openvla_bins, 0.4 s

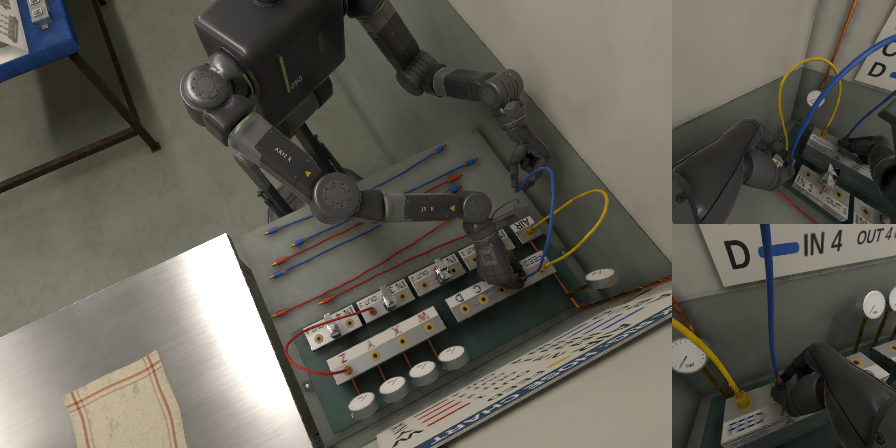R 429 128 946, 73 39 57, -16 90 -41, 0, tips 20 37 123, 16 58 126, 7 45 63, -10 43 56, -22 42 51. L 436 -96 959, -15 89 43, -96 -24 16, 1, tips 15 -37 125, 15 -60 126, 7 -45 63, -10 -43 56, -22 -42 51. Base. Camera 1076, -7 -37 -93

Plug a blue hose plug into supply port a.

124 125 123 128 128 128 8 127 102 140 122 157 142 128 128 128 128 128 128 128 128 128 128 128 128 128 128 128 0 128 128 128 128 128 128 128 128 128 128 128 128 128 128 128 128 128 128
